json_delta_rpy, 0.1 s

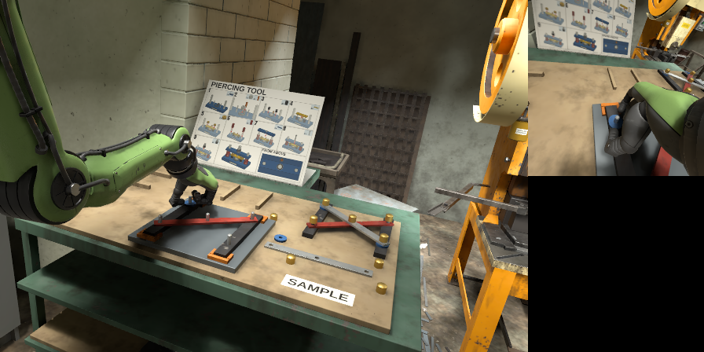R 544 -196 36, 15 29 -95, 85 -53 -3, 21, tips 17 21 106, 17 72 107, 6 44 74, -10 40 66. Base. Camera -211 -601 427, 90 28 -34, 33 -94 10

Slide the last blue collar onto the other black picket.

{"arm": {"position": {"x": 0.1, "y": 0.1, "z": 9.5}, "rotation": {"roll": 0.0, "pitch": 0.0, "yaw": -0.3}}}
